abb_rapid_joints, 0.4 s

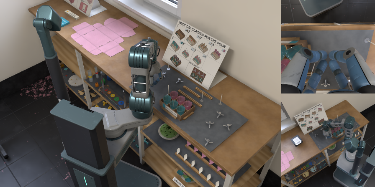R joints 48 -64 -5 128 1 56 -7, 437 -49 128, 1 -1 -100, 92 38 1, 13, tips 0 -16 158, 16 0 158, 0 16 157, -16 0 157. Torso joints 541. Base. Camera -783 -666 1385, 62 35 -70, 46 -89 -4
MoveAbsJ [47.6,-63.8,-4.8,128.0,0.9,56.4,-6.9], vmax, fine, tool0;
g_MoveTo 12.6;
Set_thumb [0.0,-16.0,157.7];
Set_index [15.8,0.0,157.8];
Set_middle [0.0,15.6,157.3];
Set_ring [-16.0,0.0,157.4];
Set_torso [540.7];
Set_base [0.0,0.0,0.0];

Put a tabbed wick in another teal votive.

MoveAbsJ [32.9,-62.6,4.1,119.8,0.1,55.8,7.1], vmax, fine, tool0;
g_MoveTo 12.7;
Set_thumb [0.0,-16.6,157.7];
Set_index [16.5,0.0,157.0];
Set_middle [0.0,15.5,157.3];
Set_ring [-16.0,0.0,157.3];
